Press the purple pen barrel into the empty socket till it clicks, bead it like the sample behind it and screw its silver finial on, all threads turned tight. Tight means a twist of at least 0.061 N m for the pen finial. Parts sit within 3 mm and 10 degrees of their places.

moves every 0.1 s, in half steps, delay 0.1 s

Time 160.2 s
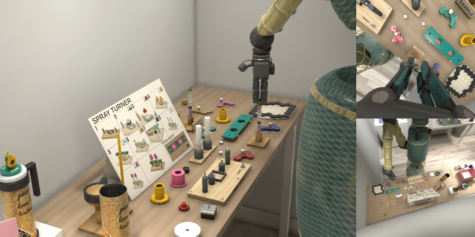C524 R571679694500600500508500600019e616534626

R500500500500494500500
R500500500500460500500e535500523
R500500500500420500500
R503500501500400500500e577504558
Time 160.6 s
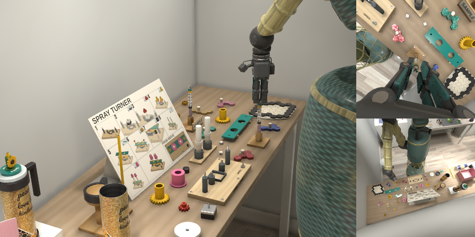C524 R571679694500600500496500600019e619534628

R502500499498396501500
R499500498498394501500
R498500501500394500500
R500500500500396500500e575524562
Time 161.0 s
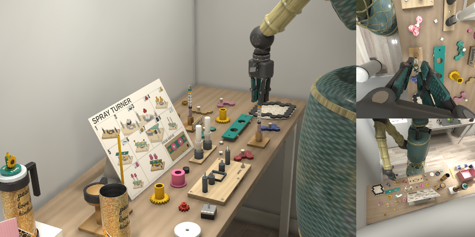C524 R571680694500600500428500569019e635536641

R500500500498396501500
R501500502498396501500
R500500500500396500500e570540561
R499500498500396500500
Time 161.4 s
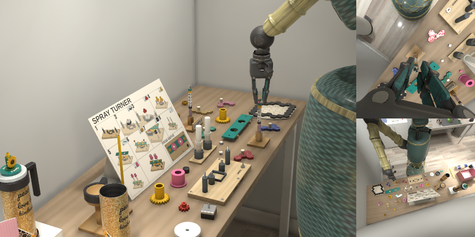C524 R571680694500600500400500498019e650542654

R500500500498396501500
R500500500497396499500e559552558
R499500498499396498500
R499500498500394500500e550554552
